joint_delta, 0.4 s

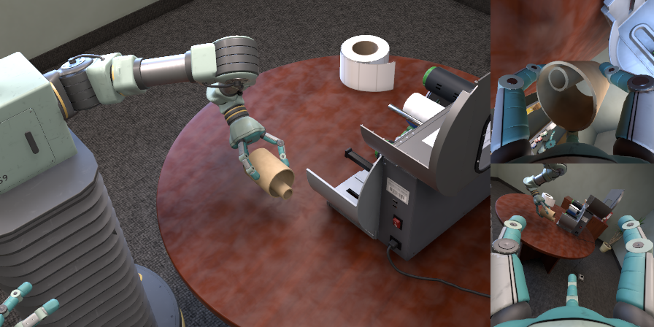R joints 105 44 -122 81 -3 77 140, 536 -108 346, -10 99 -7, 99 10 -1, 142, tips 0 -82 147, 71 41 147, -71 41 147. L joints 107 40 128 124 67 125 -148, 325 497 106, 83 -16 -54, 32 92 21, 83, tips 0 54 146, 39 -21 146, -43 -24 146. Torso joints 302. Camera 1217 -121 1185, -61 39 -69, 61 78 -10

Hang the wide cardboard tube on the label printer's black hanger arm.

R500499500499500500500500 L487485404386565512566485t499489499i499501500m510513498
